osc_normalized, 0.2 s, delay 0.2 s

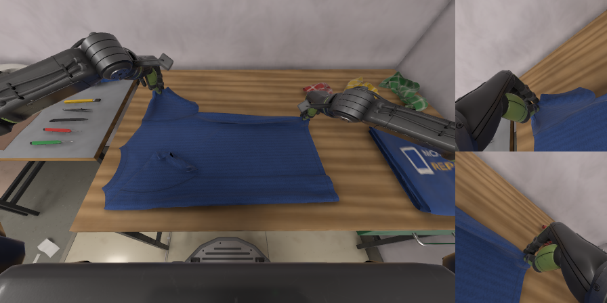R 560 -277 843, 23 0 -97, 97 0 23, 0, tips 15 38 124, 21 50 126, 8 50 125, -13 47 121, -28 49 109. L 583 219 941, 22 1 -98, -98 -1 -22, 0, tips 16 -35 124, 21 -48 125, 4 -45 124, -13 -47 122, -28 -49 109. Base. Head 0 55. Camera 94 0 1281, 57 0 -82, 0 -100 0

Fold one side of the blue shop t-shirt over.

[-0.045, -0.001, 0.005, 0.000, -0.042, 0.013, 1.00, 0.000, 0.000, 0.000, 0.000, 0.000, 0.000, 0.000, 0.000, 0.000, 0.000, 0.000, 0.000, 0.000, 0.000, 0.000, -0.147, -0.002, 0.020, 0.000, -0.038, 0.001, 1.00, 0.000, 0.000, 0.000, 0.000, 0.000, 0.000, 0.000, 0.000, 0.000, 0.000, 0.000, 0.000, 0.000, 0.000, 0.000, 0.000, 0.000, 0.000, 0.000, 0.000]
